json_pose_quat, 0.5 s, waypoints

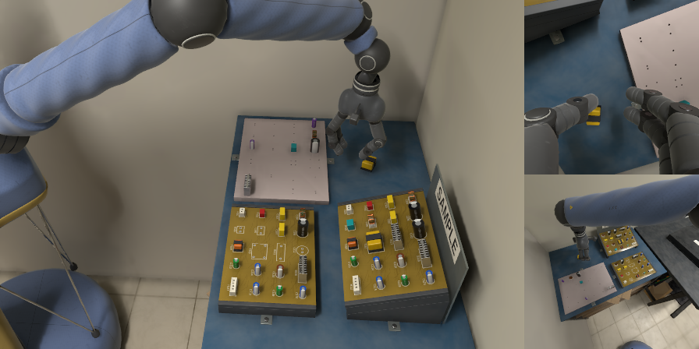R 713 -744 93, -2 4 -100, -29 96 4, 37, tips 0 -30 177, 15 29 178, -15 29 178. Base. Camera -195 -1270 928, 55 50 -67, 68 -73 0
{"arm": {"position": [0.713, -0.744, 0.093], "rotation": [0.009, 0.146, -0.989, -0.020], "gripper": 0.037, "thumb": [0.000, -0.030, 0.177], "index": [0.015, 0.029, 0.178], "middle": [-0.015, 0.029, 0.178]}, "base": [0.000, 0.000, 0.000]}

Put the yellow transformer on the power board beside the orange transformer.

{"arm": {"position": [0.788, -0.755, 0.075], "rotation": [0.001, 0.142, -0.990, -0.012], "thumb": [0.000, -0.030, 0.176]}}
